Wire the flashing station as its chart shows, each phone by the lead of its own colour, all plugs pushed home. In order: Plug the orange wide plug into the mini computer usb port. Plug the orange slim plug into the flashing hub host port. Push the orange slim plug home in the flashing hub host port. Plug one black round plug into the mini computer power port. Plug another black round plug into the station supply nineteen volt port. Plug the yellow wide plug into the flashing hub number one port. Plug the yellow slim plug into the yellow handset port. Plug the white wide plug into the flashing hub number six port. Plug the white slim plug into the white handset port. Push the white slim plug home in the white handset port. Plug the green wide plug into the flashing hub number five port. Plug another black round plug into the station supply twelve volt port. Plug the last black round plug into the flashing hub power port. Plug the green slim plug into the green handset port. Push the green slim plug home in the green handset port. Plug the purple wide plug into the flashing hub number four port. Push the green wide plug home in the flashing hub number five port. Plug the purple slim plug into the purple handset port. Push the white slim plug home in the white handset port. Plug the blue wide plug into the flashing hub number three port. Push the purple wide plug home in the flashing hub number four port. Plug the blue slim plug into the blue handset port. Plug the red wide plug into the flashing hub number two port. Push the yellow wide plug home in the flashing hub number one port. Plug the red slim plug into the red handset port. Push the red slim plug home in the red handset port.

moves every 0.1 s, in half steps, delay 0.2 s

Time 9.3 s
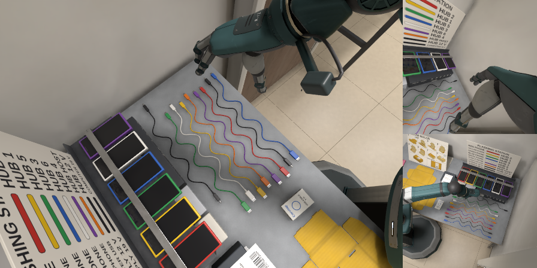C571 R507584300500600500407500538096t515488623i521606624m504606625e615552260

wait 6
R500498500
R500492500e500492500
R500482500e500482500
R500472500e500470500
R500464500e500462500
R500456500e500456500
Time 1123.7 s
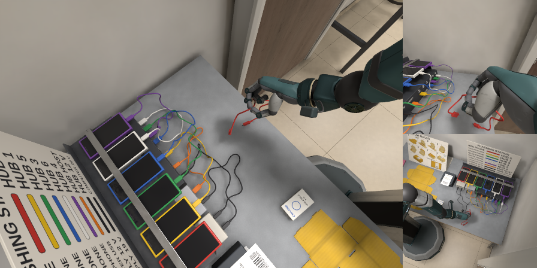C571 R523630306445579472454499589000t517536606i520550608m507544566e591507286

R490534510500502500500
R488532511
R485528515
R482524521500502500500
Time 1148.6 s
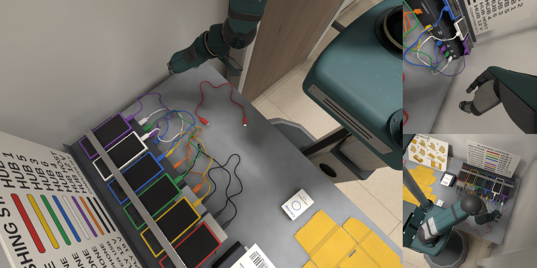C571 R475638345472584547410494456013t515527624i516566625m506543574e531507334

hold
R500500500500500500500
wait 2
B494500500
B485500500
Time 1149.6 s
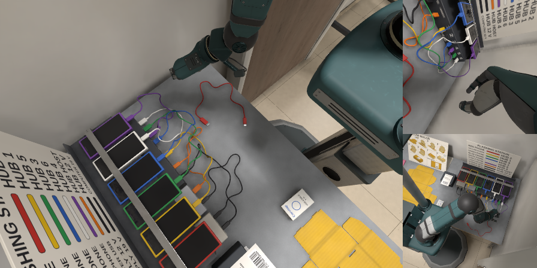C571 R477638341471581551414500450013t515527624i516566625m506543574e534506329

B437500500
B433500500
B430500500
B429500500
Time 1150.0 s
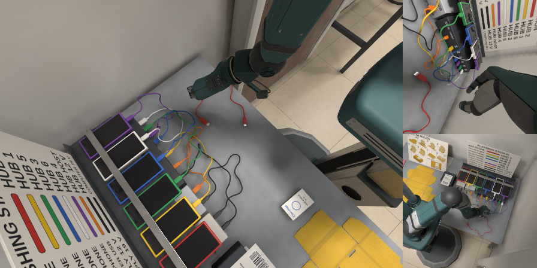C571 R492638324470581551414500450013t515527624i516566625m506543574e549506313

B430500500
B433500500
B438500500
B445500500
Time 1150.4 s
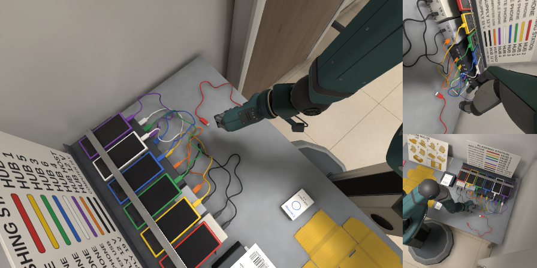C571 R510638302470581551414500450013t515527624i516566625m506543574e567506291

B453500500
B464500500
B474500500
B486500500
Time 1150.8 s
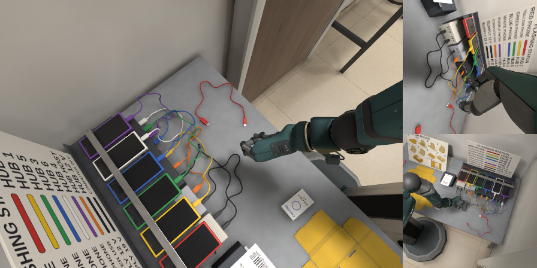C571 R526637284470581551414500450013t515527624i516566625m506543574e582506273

hold
hold
hold
hold
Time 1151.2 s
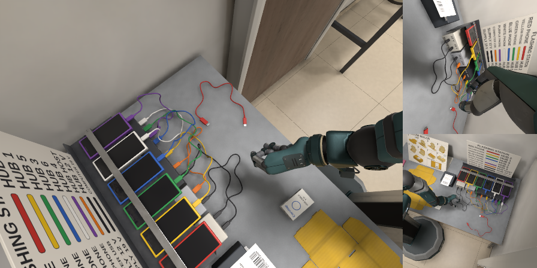C571 R530637279470581551414500450013t515527624i516566625m506543574e587506267

hold
R465500533500506500500
R429500566500512500500
R410500586500514500500
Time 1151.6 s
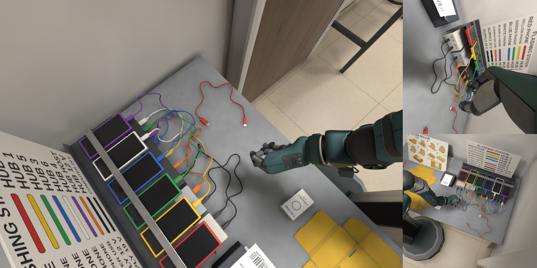C571 R530638279470581551414500450013t515527624i516566625m506543574e587506267

R413498587500514500500
R420498592500514500500
R428502597501514502500
R435524593501514502500
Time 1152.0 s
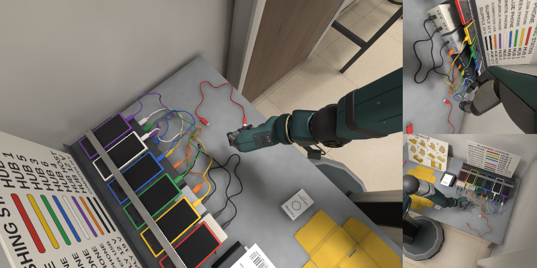C571 R514638294475581553409500458013t515527624i516566625m506543574e584511274

R439550579501510502500
R443578554500506500500
R447598529
R451610515
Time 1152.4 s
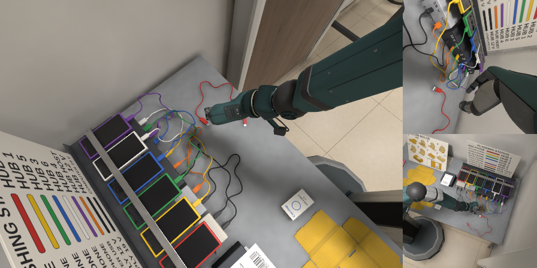C571 R501643313480581555406500466013t515527624i516566625m506543574e580522282

R457604510
R474568503
R490528499
hold
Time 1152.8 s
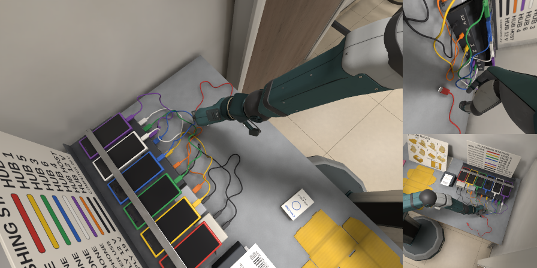C571 R491663318481581555406501467013t515527624i516566625m506543574e572544286

hold
hold
hold
hold
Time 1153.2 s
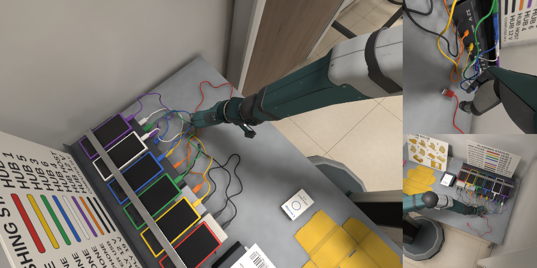C571 R489666318481581555406500467013t515527624i516566625m506543574e572548286

R502500499512492505500
R503502501521486509500
hold
R499500503506496503500
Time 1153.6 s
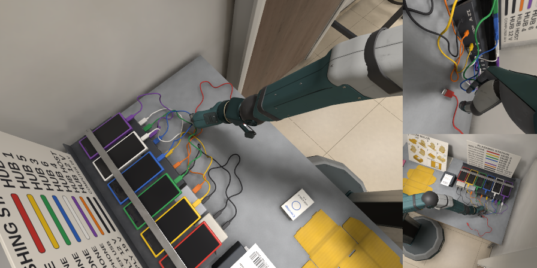C571 R489666318479579557406500465013t515527624i516566625m506543574e572548286

hold
hold
hold
hold
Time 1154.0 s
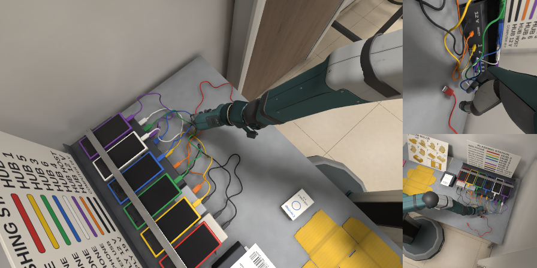C571 R489667318474574562408500461013t515527624i516566625m506543574e571549286

hold
R501516497
R501534497
R501540497
R501532497
R501524497
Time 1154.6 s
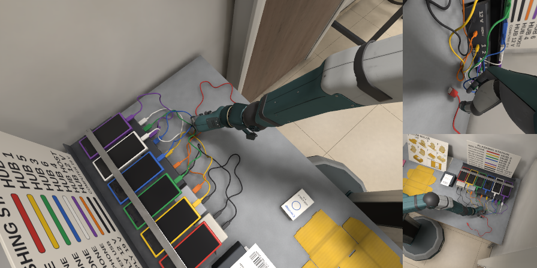C571 R489671318474574561408500461013t515527624i516566625m506543574e571552286

R501520497
R500516500
R500514500
R502510499
